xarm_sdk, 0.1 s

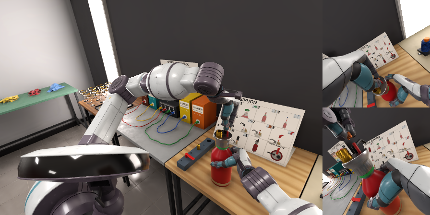R 688 -4 989, -1 86 -50, 100 1 1, 85, tips 22 5 154, 30 110 154, 6 111 155. L 690 -24 1177, -1 -1 -100, -100 -10 1, 0, tips 22 -43 153, 24 -70 155, 9 -55 83. Base. Camera 117 -340 1577, 55 72 -43, 76 -65 -11
right.set_servo_cartesian([687.6, -3.8, 988.8, 179.3, -59.8, 91.2])
right.set_gripper_position(609)
right.move_thumb(22.2, 4.7, 153.5)
right.move_index(30.2, 109.6, 154.5)
right.move_middle(6.1, 111.1, 154.5)
left.set_servo_cartesian([690.1, -24.3, 1176.7, 179.6, -0.6, -84.5])
left.set_gripper_position(0)
left.move_thumb(22.1, -42.6, 153.1)
left.move_index(24.3, -70.1, 155.1)
left.move_middle(9.0, -55.0, 83.1)
base.move(0.0, 0.0, 0.0)

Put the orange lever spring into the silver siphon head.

right.set_servo_cartesian([687.5, -3.8, 989.1, 179.5, -59.9, 90.9])
right.set_gripper_position(503)
right.move_thumb(25.0, 35.6, 151.5)
right.move_index(29.2, 89.9, 153.6)
right.move_middle(6.5, 99.3, 154.2)
left.set_servo_cartesian([689.3, -24.9, 1170.7, 179.6, -0.6, -84.5])
left.move_thumb(23.8, -48.6, 151.5)
left.move_index(25.2, -64.4, 153.3)
left.move_middle(9.0, -54.5, 83.4)
